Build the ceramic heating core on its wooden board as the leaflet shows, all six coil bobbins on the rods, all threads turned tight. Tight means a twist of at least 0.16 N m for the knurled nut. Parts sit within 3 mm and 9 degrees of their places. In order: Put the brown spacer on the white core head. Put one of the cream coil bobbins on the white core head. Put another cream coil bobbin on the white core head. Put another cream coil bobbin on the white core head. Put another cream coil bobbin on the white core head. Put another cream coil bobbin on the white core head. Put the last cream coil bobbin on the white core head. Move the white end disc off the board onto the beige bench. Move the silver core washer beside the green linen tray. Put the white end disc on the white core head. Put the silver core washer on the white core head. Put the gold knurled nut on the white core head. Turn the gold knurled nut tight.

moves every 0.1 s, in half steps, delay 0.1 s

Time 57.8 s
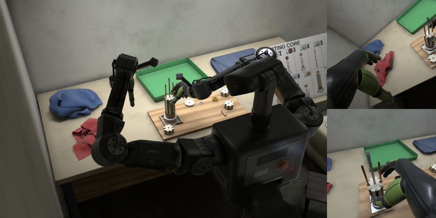C538 R500756597437576517518493598059t515510624i524583625m506584625r490540566l478539558e596708590 L456713543500600500537500407096t515512623i521394624m504394625r487393622l472396602e451695452

R589502513498486496500e599494518
R596510525496482495500e617500513
R595514532496480492500
R594514534496480492500
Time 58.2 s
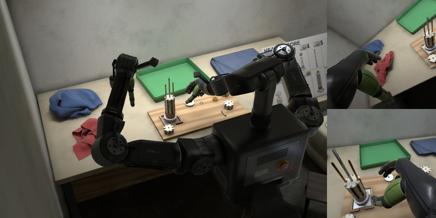C538 R521757600438578508507495600059t515510624i524583625m506584625r490540566l479539559e624708594 L456713544500600500537500407096t515512623i521394624m504394625r487393622l472396602e451696452

R593516536496480492500
R592518540498478493500e619518476
R591520542499478492500e611514467
R592520540499478492500e603518461
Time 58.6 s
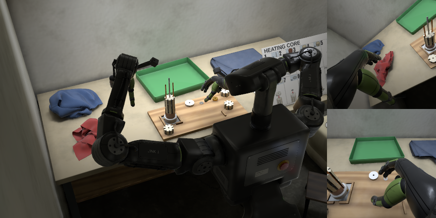C538 R541761608443582497491497600059t515510624i524583625m506584625r490540566l479539559e649712589 L456713543500600500537500407096t515512623i521394624m504394625r487393622l472396602e451696452

R589524541497478490500e591522460
R585528540499480492500e577518460
R577534537499480492500
R559534528499482494500
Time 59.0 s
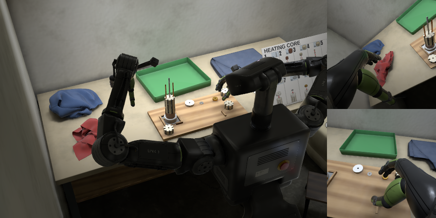C538 R560767616449585488475499597059t515510624i524583625m506584625r490540566l479539559e666716581 L456713543500600500537500407096t515512623i521394624m504394625r487393622l472396602e451696452

R537534517501488496500
R517526507500494497500
R506512502
hold
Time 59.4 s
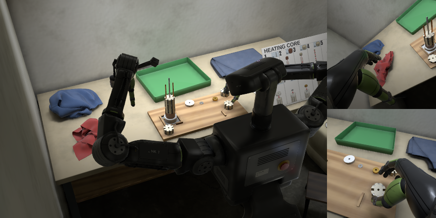C538 R567774620452586484468500595059t515510624i524583625m506584625r490540566l479539559e669719579 L456713543500600500537500407096t515512623i521394624m504394625r487393622l472396602e451696452

R501498498501500498500
hold
hold
hold
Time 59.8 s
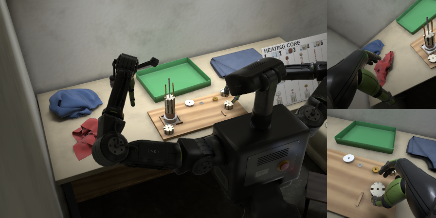C538 R567774620453587484468500595059t515510624i524583625m506584625r490540566l479539559e669719579 L456713543500600500537500407096t515512623i521394624m504394625r487393622l472396602e451696452

R500498500
R499498502
hold
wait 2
R501512496
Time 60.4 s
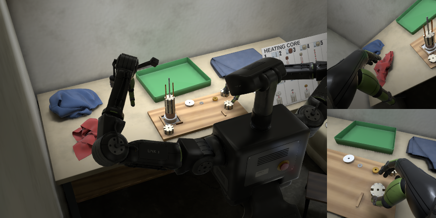C538 R567774620453587484468500595059t515510624i524583625m506584625r490540566l479539559e669719579 L456713543500600500537500407096t515512623i521394624m504394625r487393622l472396602e451696452

R501526496
R501532496
R500530497
R501528498
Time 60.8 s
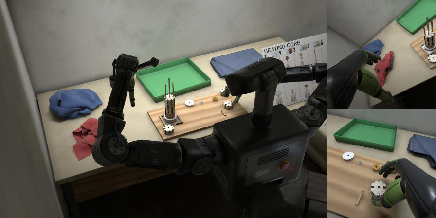C538 R567780619453587484468500595059t515510624i524583625m506584625r490540566l479539559e668721580 L456713543500600500537500407096t515512623i521394624m504394625r487393622l472396602e451696452

R500522500
R500512500
hold
hold
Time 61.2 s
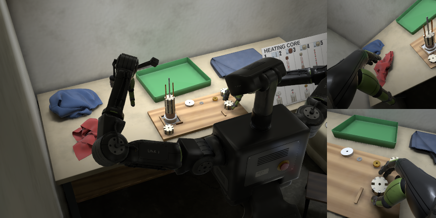C538 R567784619453587484467500595059t515510624i524583625m506584625r490540566l479539559e668723580 L456713543500600500537500407096t515512623i521394624m504394625r487393622l472396602e451696452

hold
Rt500505500i500494500m501495500
hold
Rt500505500m500495500
Rt500504500i500495500m500495500
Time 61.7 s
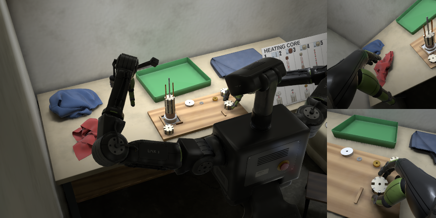C538 R567784619453587484468500595049t515514624i524578625m507579625r490540566l479539559e668723580 L456713543500600500537500407096t515512623i521394624m504394625r487393622l472396602e451696452

Rt500504500i500495500m500495500
Rt500504500m500495500
Rt500504500i499501500m500495500
Rt500501500i499500500m500499500
Rt501513498i499494499m500494498r500500498l500500499
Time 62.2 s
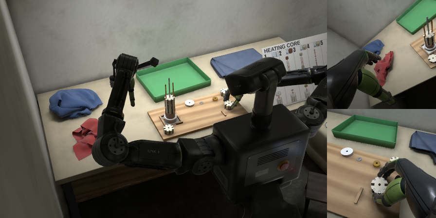C538 R567784619453587484468500595043t515517624i524575625m506575626r490540566l479539559e668723580 L456713543500600500537500407096t515512623i521394624m504394625r487393622l472396602e451696452

Rt502526494i499487498m499488496r500500497l500500497
Rt503534490i499483496m499483494
Rr500500497
R503490500t503534489i498482496m500482494r500500497l501501498e498488499
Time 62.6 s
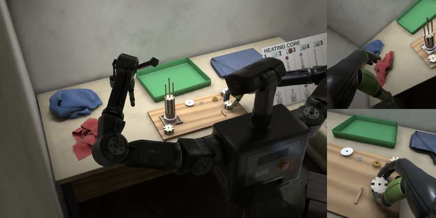C538 R567784619453587484468500595039t516520624i524573625m506574625r490540563l479539556e668723580 L456713543500600500537500407096t515512623i521394624m504394625r487393622l472396602e451696452

R501474498l501501498
R492452494t502533489r500500497l501501498
R480432490500504500500r500500497l500500498
R463420483500506500500
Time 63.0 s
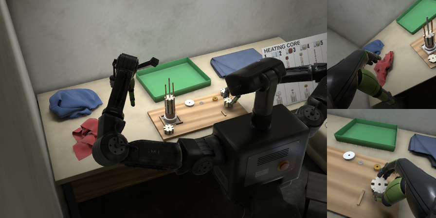C538 R565774618453587485469500595038t515520624i524573625m506573625r490540560l479541554e667719580 L456713543500600500537500407096t515512623i521394624m504394625r487393622l472396602e451696452

R446416475500508500500r500501497l500500498
R435416470500508500500e447446521
R431418469500508500500e436440520
R429420468501508498500r500501499l500501499e430442518
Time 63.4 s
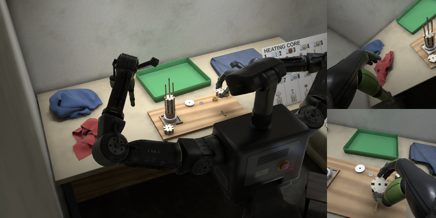C538 R553759613452586487474500596038t515520624i524573625m506573625r490541557l479541552e661711583 L456713543500600500537500407096t515512623i521394624m504394625r487393622l472396602e451696452

R428424467500508500500e426444513
R426426466500510500500e422442508
R425426467500510500500t503533489r499501499e417442501
R425426467500508500500e418444494
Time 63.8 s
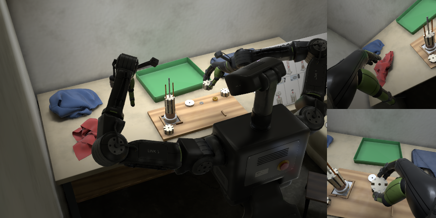C538 R537743606451587490480500598038t515520624i524573625m506573625r490541557l478541551e644699586 L456713543500600500537500407096t515512623i521394624m504394625r487393622l472396602e451696452

R423428466502508501500e414448489
R425432467502508501500e413452483
R425434467500510500500
R437446474500508500500
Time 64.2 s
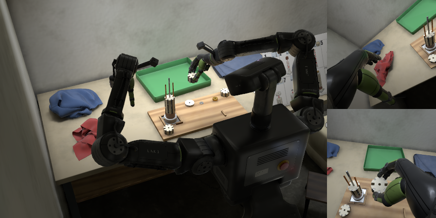C538 R519727600451587493487500599038t515520624i524573625m506573625r490542556l478542551e626687584 L456713543500600500537500407096t515512623i521394624m504394625r487393622l472396602e451696452

R451462482502506501500
R472480492
R489490495
R501496498
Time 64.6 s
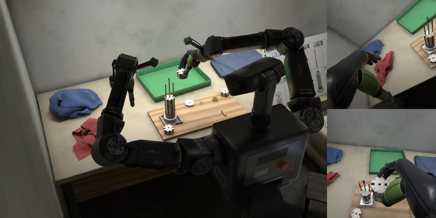C538 R510721596451587495490500600038t515520624i524573625m506573625r490542556l478542551e613682580 L456713543500600500537500407096t515512623i521394624m504394625r487393622l472396602e451695452

hold
hold
hold
hold
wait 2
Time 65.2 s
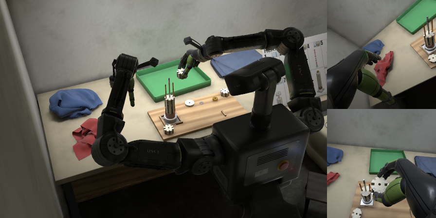C538 R510721596450587495490500600038t515520624i524573625m506573625r490542556l478542551e613682580 L456713543500600500537500407096t515512623i521394624m504394625r487393622l472396602e451695452

R489498502
R471498506499500502500
R451496509
R442498507500502503500e441504489
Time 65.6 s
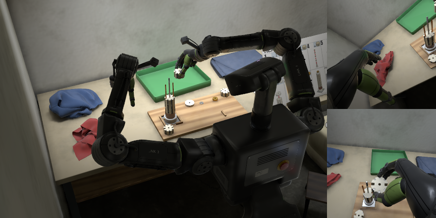C538 R503721598450586495490500600038t515520624i524573625m506573625r490542556l478542551e607683580 L456713543500600500537500407096t515512623i521394624m504394625r487393622l472396602e451695452

R452502505e451502489
R472504502e469504492
R490508500e484506498
R498512499e493506502
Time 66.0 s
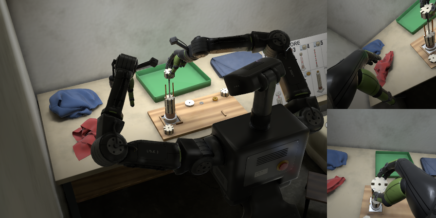C538 R495722598449586496491500600038t515520624i524573625m506573625r490542556l478542551e600684579 L456713543500600500537500407096t515512623i521394624m504394625r487393622l472396602e451695452

R503512500e498504503
R503512500e499504502
R503506500e499502502
Re498500499
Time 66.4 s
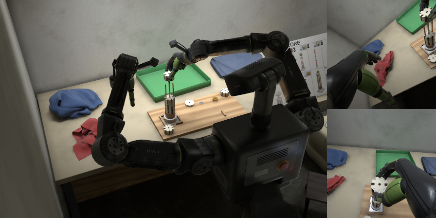C538 R495725598449586496491500600038t515520624i524573625m506573625r490542556l478542551e599685579 L456713544500600500537500407096t515512623i521394624m504394625r487393622l472396602e451695452

hold
hold
Ri497481495r500501500
hold
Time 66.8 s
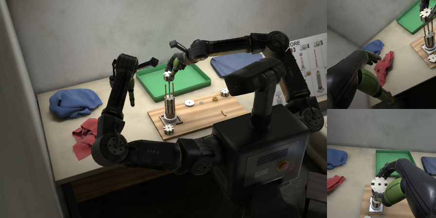C538 R495725598449586496491500600038t515520624i524573625m506573625r490542556l478542551e599685579 L456713543500600500537500407096t515512623i521394624m504394625r487393622l472396602e451695452

R503506500
R503520500
R504530498
R504530498
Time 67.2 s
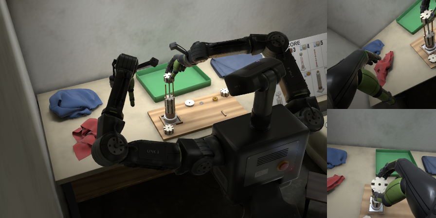C538 R495728598449586496491500600039t515520624i523573625m506573625r490543556l478542551e599686580 L456713543500600500537500407096t515512623i521394624m504394625r487393622l472396602e451695452

R504536501
R504548501
R503560500e493518510
R503566500e490520510
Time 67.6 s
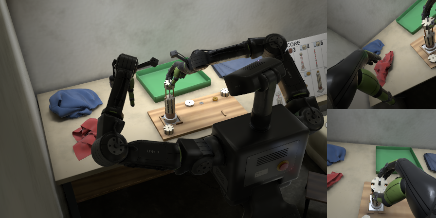C538 R495740598449586496491500600039t516520624i523573625m506573625r490543556l478542551e599690582 L456713543500600500537500407096t515512623i521394624m504394625r487393622l472396602e451695452

R503558500e492522511
R504540498e494516508
R504520498e496508502
hold
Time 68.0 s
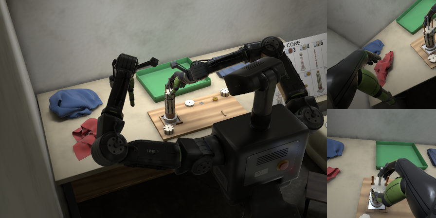C538 R495749598449586496491500600039t516520624i523573625m506573625r490543556l478542551e597694584 L456713544500600500537500407096t515512623i521394624m504394625r487393622l472396602e451695452

hold
hold
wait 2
R503498500t501526493i499486497m500487496
Rt500509498i500495499m500496499
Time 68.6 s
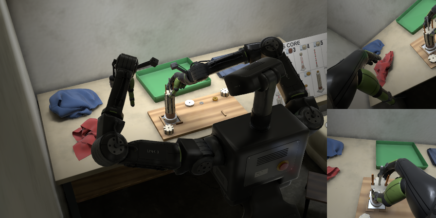C538 R495750598449586496491500600039t516520624i523573625m506573625r490543556l478542551e597694584 L456713544500600500537500407096t515512623i521394624m504394625r487393622l472396602e451695452

Rt500499500i500501500m500501500
Rt500497500i499503500m500503500
Rt500496500i499505500m500505500
Rt500490500i500512500m500511500r500499502l500499501
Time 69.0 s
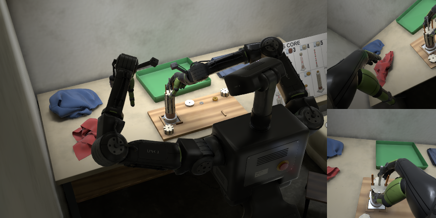C538 R495750598449586496491500600044t515517624i523575625m506576625r490543556l478542551e597694584 L456713544500600500537500407096t515512623i521394624m504394625r487393622l472396602e451695452

Rt500492500i500508500m500508500r500498506l501498505
Rt500495500m500504500r500499504l500499504
Rt499500500r500499503l500499503
Rt500501500i500499500r500500502l500500502
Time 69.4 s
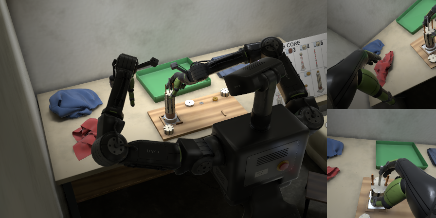C538 R495750598449586496491500600060t515509624i523584625m506584625r490541561l478540555e597694584 L456713543500600500537500407096t515512623i521394624m504394625r487393622l472396602e451695452

R506496499
R522496501r500500502
R542494504r500500502l501500502
R562494510499504502500r500500502
R576498518499512502500r500500502e558490508
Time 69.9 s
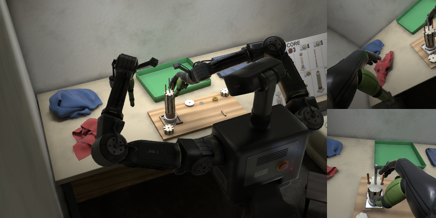C538 R501749599449586496492500600059t515510624i523583625m506583625r490541564l478540558e605693586 L456713543500600500537500407096t515512623i521394624m504394625r487393622l472396602e451695452

R587506534500520500500r500500502l500500501e561490505
R592514550501526498500e560498507
R593522559500530497500e557506507
R590522561498532499500e552510506
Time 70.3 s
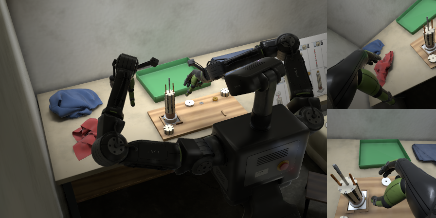C538 R520751608449586504508500600059t515510624i523583625m506583625r490541566l478540559e618692587 L456713543500600500537500407096t515512623i521394624m504394625r487393622l472396602e451696452

R586524563500532500500e548512505
R586526565500532500500e545514506
R584528564500530500500e544516505
R584528564501532498500e538520506
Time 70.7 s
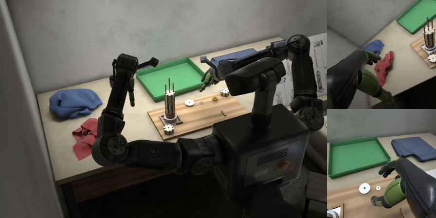C538 R539757622451586515531500595059t515510624i523583625m506583625r490541566l478540559e629696588 L456713543500600500537500407096t515512623i521394624m504394625r487393622l472396602e451696452

R583532566500534497500e534522505
R582534565500532500500e526522504
R575538560500532500500e527536510
R569540555500530500500e525546513
